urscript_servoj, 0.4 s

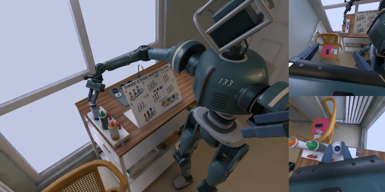R joints 28 73 -33 72 -71 53 -53, 518 -516 191, 56 34 -76, 52 -85 0, 29. L joints 90 101 -36 130 -36 77 -40, 261 248 564, 42 -68 -60, -90 -22 -38, 110. Torso joints 498. Base. Camera 602 356 882, -36 -68 -64, -87 50 -4
servoj([0.4958, 1.2812, -0.5777, 1.2537, -1.2354, 0.9318, -0.9259]) # right
rq_move(189) # right
servoj([1.5746, 1.7673, -0.6208, 2.2621, -0.6285, 1.3423, -0.7009]) # left
rq_move(0) # left
set_torso([0.498])
set_base([0.000, 0.000, 0.0000])

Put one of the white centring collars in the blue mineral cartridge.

servoj([0.4817, 1.2539, -0.5831, 1.2252, -1.2347, 0.9133, -0.9561]) # right
rq_move(208) # right
servoj([1.5732, 1.7640, -0.6197, 2.2618, -0.6311, 1.3421, -0.6983]) # left
set_base([0.000, 0.000, 0.0003])
